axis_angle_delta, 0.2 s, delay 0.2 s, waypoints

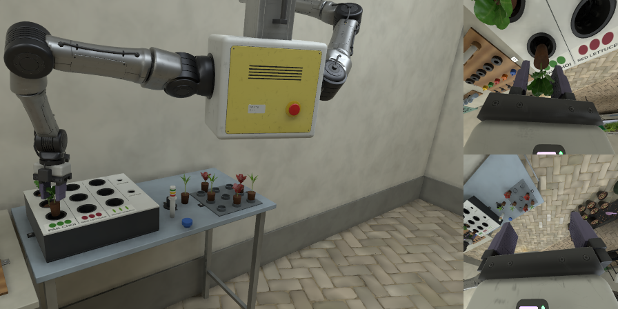R 545 -248 654, 0 0 -100, 0 -100 0, 94. L 130 609 176, -10 4 -99, -42 -91 1, 38. Base. Camera -1007 407 706, 90 -29 -33, -29 -96 7

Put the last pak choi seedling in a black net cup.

right position: 0.0 0.0 -0.1
left position: 0.1 0.0 -5.0; rotation: 0.89 0.41 0.18 0.9; gripper: 3.7
base: 0.0 0.0 0.0
